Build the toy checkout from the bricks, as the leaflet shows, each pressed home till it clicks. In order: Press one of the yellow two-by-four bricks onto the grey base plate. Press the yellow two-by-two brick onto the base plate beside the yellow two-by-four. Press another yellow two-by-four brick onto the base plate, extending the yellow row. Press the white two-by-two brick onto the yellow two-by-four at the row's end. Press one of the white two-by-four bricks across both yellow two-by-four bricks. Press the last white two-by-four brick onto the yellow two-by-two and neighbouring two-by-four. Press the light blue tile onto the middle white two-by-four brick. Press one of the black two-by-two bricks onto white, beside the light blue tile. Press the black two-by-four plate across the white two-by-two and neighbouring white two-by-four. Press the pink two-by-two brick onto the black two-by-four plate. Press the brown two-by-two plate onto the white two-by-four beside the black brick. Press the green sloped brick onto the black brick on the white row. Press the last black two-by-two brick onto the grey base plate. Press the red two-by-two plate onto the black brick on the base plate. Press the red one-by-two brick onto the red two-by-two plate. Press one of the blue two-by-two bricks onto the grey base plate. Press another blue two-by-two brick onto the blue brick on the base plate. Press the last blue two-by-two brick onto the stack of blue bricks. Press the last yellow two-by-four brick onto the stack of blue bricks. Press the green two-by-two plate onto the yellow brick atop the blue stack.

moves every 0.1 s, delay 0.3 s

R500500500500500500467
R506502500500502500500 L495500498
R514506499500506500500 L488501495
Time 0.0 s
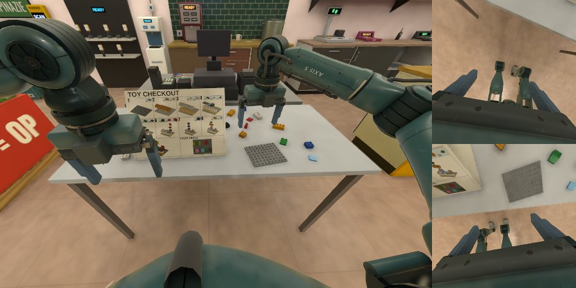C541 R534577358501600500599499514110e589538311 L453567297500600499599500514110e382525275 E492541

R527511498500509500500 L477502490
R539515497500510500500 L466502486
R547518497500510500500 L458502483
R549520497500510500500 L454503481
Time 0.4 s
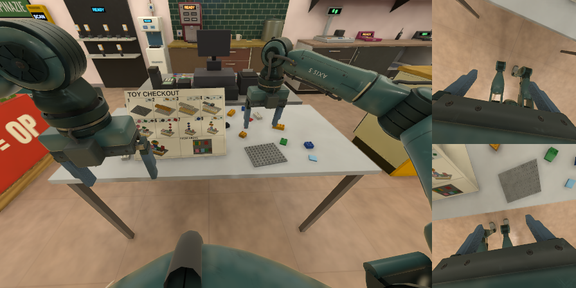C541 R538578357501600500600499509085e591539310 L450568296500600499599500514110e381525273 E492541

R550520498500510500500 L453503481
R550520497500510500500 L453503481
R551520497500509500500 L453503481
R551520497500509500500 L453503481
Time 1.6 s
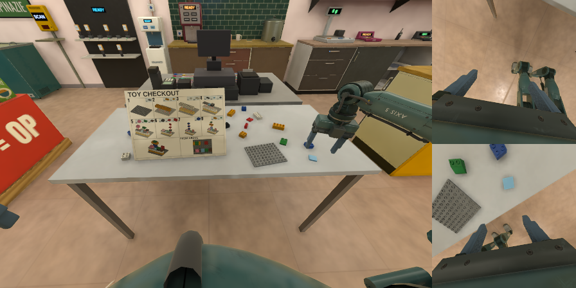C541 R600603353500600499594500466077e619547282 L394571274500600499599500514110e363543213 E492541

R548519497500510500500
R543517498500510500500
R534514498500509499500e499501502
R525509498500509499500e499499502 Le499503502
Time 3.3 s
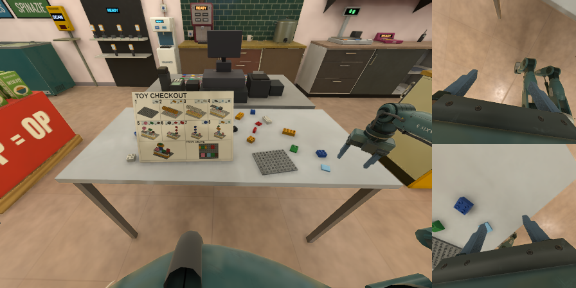C541 R634616350500600500581500441077e622549278 L390571272500600499599500514110e364545208 E492541

B544487546
B532490533
B518495518
hold
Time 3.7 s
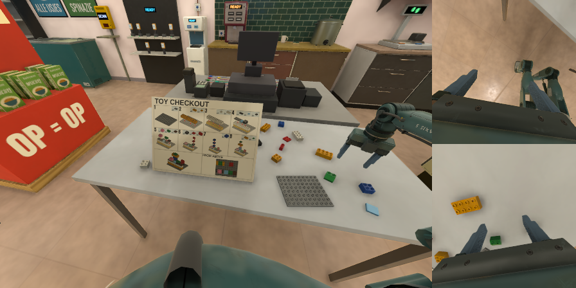C542 R634616350500600500581500441077e622549278 L390571272500600499599500514110e364544208 E492541

hold
hold
hold
hold
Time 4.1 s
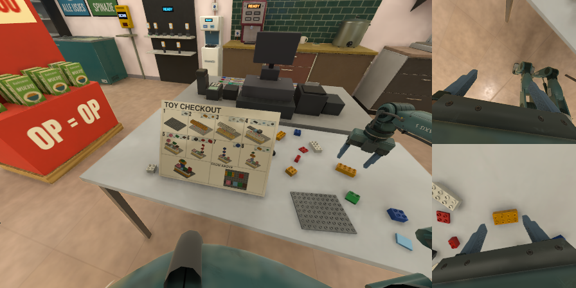C542 R634616350500600499581500441077e622549278 L390571272500600499599500514110e364544208 E492541

hold
E498500
E481503
E454509
E430513
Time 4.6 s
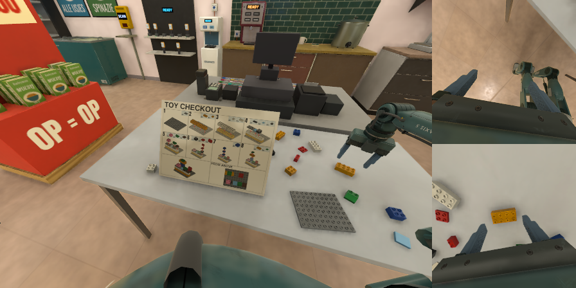C541 R634616350500600500581500441077e622549278 L390571272500600499599500514110e364544208 E492541

E423515
E440511
hold
hold
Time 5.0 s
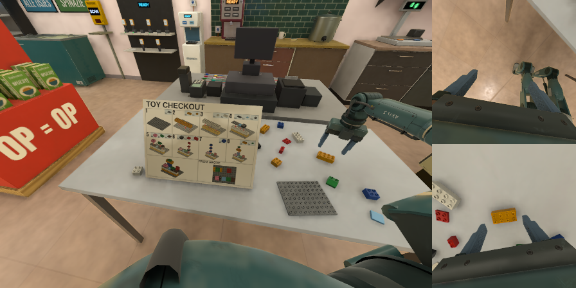C543 R616616369500600500588500453077e614549295 L385571257500600499596500528110e369544190 E483542

hold
hold
hold
hold
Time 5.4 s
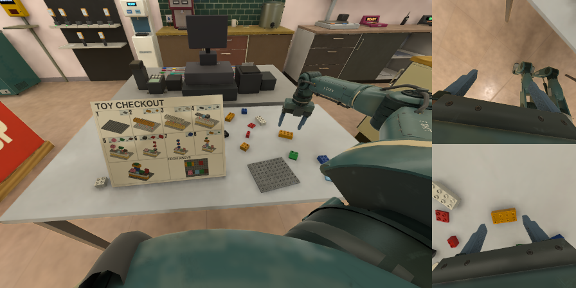C545 R585615390500600500596500472077e598548318 L382570234500600499588500547110e379543165 E472545

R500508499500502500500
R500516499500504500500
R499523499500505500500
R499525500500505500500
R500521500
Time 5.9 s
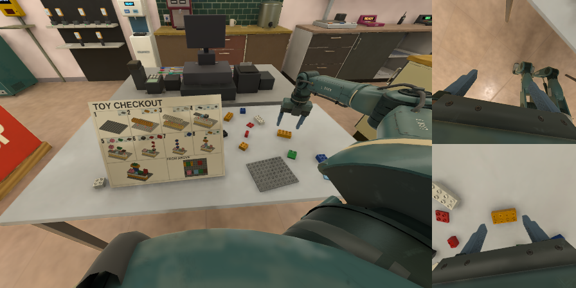C545 R584616391500600500596500472077e597548318 L382570233500600499588500547110e380543164 E471545

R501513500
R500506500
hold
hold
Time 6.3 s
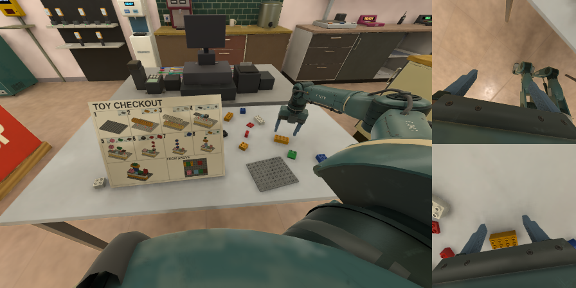C545 R584625390500600499594500466077e596551319 L382570233500600499588500547110e380543164 E471545

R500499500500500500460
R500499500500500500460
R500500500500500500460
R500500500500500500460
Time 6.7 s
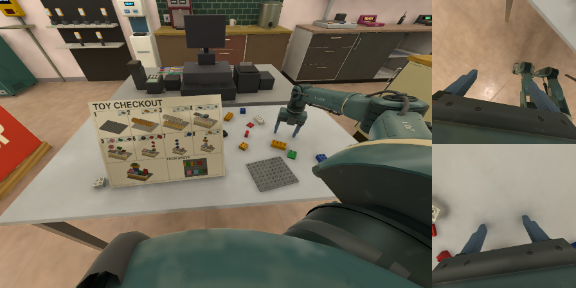C545 R584627390500600500594500466077e595552319 L382570233500600499588500547110e380543164 E471545

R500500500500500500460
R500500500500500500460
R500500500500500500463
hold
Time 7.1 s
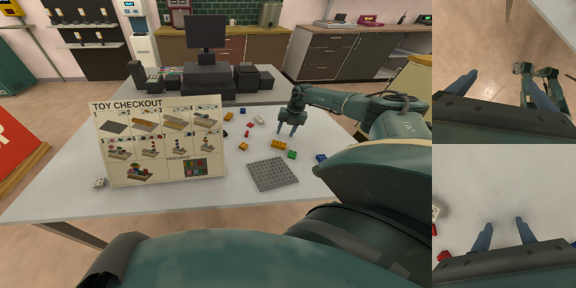C545 R584627390500600500594500466046e595552319 L382570233500600499588500547110e380543164 E471545

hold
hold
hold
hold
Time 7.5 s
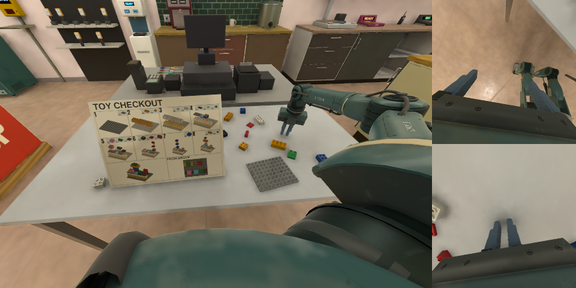C545 R584627390500600500594500466010e595552319 L382570233500600499588500547110e380543164 E471545

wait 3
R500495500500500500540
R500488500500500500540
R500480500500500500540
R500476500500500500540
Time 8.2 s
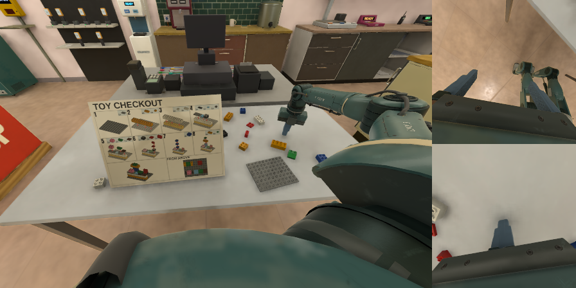C545 R584627390500600500594500466000e595552319 L382570233500600499588500547110e380543164 E471545

R500477500500500500540
R500481500500500500540
R500486500500500500540
R500491500
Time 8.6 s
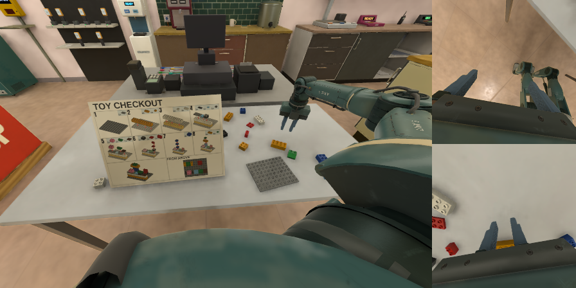C545 R584618390500600500594500466033e597549318 L382570233500600499588500547110e380543164 E471545

R500496500
hold
hold
hold
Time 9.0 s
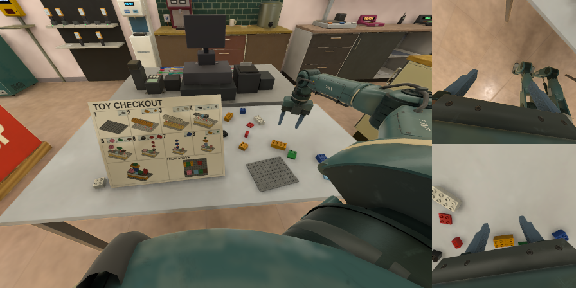C545 R584613390500600500594500466069e598548318 L382570233500600499588500547110e380543164 E471545

hold
hold
R500501499
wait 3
R497498495500501500500
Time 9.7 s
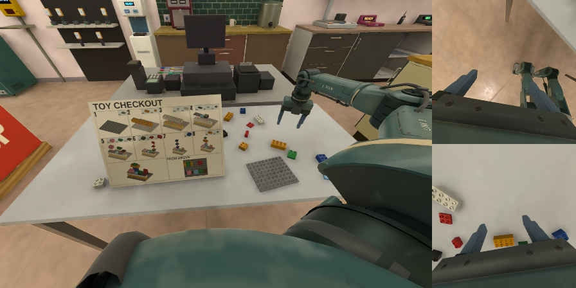C545 R584613390500600500594500466077e598548318 L382570233500600499588500547110e380543164 E471545

R492497488500502500500
R486495478500503500500
R481494471
R479495468500502500500
R480498469500503500500
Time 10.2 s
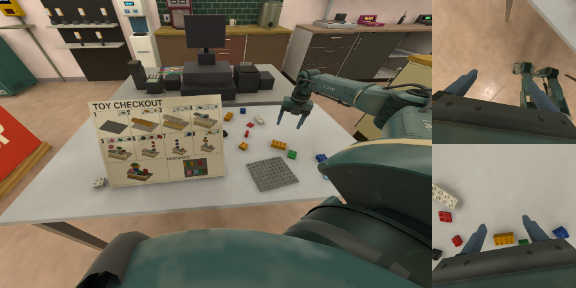C545 R583613388500600500593500464077e600547316 L382570233500600499588500547110e380543164 E471545

R484504474500503500500
R488508482500502500500
R493511491
R498510497499501501500
